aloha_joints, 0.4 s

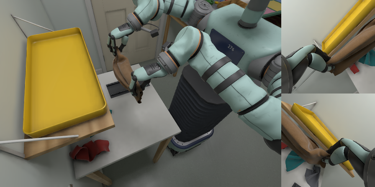R joints 97 59 -60 112 84 -103 105, 570 -116 361, 32 0 -95, 95 0 32, 0, tips 12 29 105, 18 40 105, 3 40 105. L joints 99 54 -61 110 84 -105 108, 570 90 361, 31 0 -95, -95 0 -31, 0, tips 13 -27 105, 19 -40 105, 4 -40 106. Torso joints 227. Base. Camera 673 336 709, -26 -53 -80, -91 40 3
[1.722, 0.948, -1.064, 1.912, 1.469, -1.838, 1.891, 0.01, 0.013, -0.027, 0.105, 0.019, -0.040, 0.105, 0.004, -0.040, 0.106, 1.690, 1.024, -1.046, 1.949, 1.458, -1.795, 1.841, 0.00, 0.012, 0.029, 0.105, 0.018, 0.040, 0.105, 0.003, 0.040, 0.105, 0.227, 0.000, 0.000, 0.000]

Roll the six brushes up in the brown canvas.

[1.600, 0.953, -1.118, 2.025, 1.316, -1.811, 1.983, 0.00, 0.014, -0.042, 0.100, 0.017, -0.031, 0.101, 0.004, -0.036, 0.103, 1.569, 1.014, -1.099, 2.049, 1.303, -1.769, 1.936, 0.01, 0.014, 0.043, 0.100, 0.017, 0.031, 0.101, 0.003, 0.036, 0.103, 0.227, 0.000, 0.000, 0.000]
